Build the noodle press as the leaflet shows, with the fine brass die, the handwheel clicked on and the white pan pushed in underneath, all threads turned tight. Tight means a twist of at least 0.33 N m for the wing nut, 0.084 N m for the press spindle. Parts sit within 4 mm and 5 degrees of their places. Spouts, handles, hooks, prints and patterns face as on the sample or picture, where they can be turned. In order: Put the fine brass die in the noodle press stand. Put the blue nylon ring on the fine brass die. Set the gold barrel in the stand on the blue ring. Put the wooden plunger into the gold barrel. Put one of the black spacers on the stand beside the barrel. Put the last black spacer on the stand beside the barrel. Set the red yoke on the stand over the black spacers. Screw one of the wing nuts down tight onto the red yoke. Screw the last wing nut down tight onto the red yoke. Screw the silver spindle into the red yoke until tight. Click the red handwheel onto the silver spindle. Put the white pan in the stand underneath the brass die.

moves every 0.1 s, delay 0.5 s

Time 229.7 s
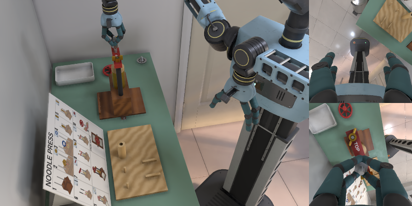C545 R460677520502600501599498488000t520499629i519508630m481506630r481495630e532625543 L562667408500600500430500571112t519566631i519434631m481434631r481566631e614612352

R502504501502567501500e501488495
R502504500502571500500e500487494
R502504500502573500500e500488494
R502504500502573500500e500488493
R502504500503573500500e500488493
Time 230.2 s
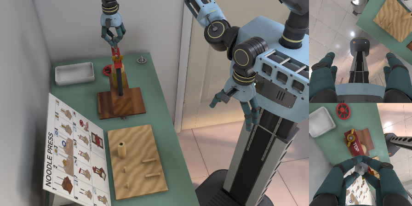C545 R460677520502600501595498467000t520499629i519508630m481506630r481495630e532623543 L562667408500600500430500571112t519566631i519434631m481434631r481566631e614612352

R502504500502572500500e500487492
R501504500502572500500e500486491
R501504500502572501500e500485490
R501504500502573501500e499485490
R501504500502573501500e499484489
